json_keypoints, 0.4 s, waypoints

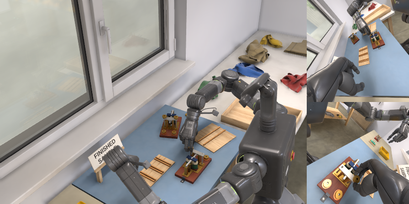R 363 7 99, 0 -1 -100, -9 100 -1, 17, tips 13 31 124, 23 64 125, 6 63 124, -10 42 56, -22 41 51. L 448 379 193, 0 -1 -100, -26 97 -1, 17, tips 15 -24 124, 15 -69 126, 7 -43 74, -10 -40 66, -21 -40 59. Base. Camera -118 1156 1167, 43 -72 -54, -87 -49 -4
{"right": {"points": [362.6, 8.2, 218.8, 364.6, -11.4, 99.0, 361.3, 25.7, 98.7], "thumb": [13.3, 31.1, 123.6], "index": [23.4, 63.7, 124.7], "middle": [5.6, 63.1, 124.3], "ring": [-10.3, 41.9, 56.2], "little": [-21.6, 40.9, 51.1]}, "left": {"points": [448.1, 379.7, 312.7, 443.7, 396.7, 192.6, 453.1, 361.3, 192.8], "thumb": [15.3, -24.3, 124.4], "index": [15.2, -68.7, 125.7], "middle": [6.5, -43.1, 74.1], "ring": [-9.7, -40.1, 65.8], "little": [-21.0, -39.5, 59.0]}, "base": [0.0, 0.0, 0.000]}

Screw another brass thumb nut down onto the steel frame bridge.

{"right": {"points": [362.4, 7.6, 218.5, 356.6, -1.9, 98.6, 368.9, 16.7, 98.5], "thumb": [17.1, 47.2, 118.6], "index": [22.4, 57.0, 122.8], "middle": [5.6, 55.6, 122.2], "ring": [-10.2, 43.6, 55.4], "little": [-21.4, 41.5, 51.4]}, "left": {"points": [448.3, 380.0, 312.2, 443.8, 397.0, 192.0, 453.3, 361.3, 192.3], "thumb": [15.4, -24.1, 124.4], "index": [15.2, -68.4, 125.6], "middle": [6.5, -43.3, 73.5], "ring": [-9.8, -40.3, 65.4], "little": [-20.7, -39.5, 59.1]}, "base": [0.1, 0.1, 0.000]}
